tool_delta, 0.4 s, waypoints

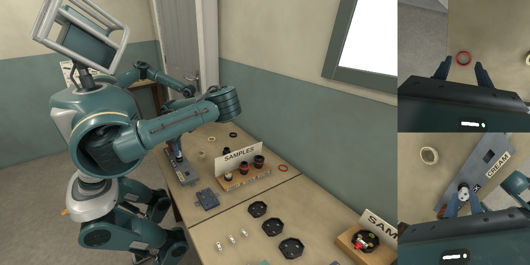R -134 519 692, 1 100 0, -25 0 -97, 25. L -80 565 1012, 0 100 0, 38 0 -92, 54. Base. Camera 598, -4 53 85, 100 8 0

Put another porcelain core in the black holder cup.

R500500502500500500494 L500500500 B500500500
